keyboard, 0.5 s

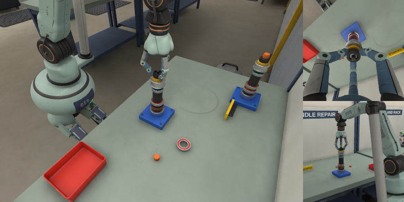R 22 361 535, 0 100 1, 100 0 -9, 30, tips 0 -23 146, 20 12 146, -20 11 146. Base. Camera 597, 0 68 73, 100 0 0

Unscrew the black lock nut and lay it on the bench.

> w1 q65 l1 x15 middle 1 2 0
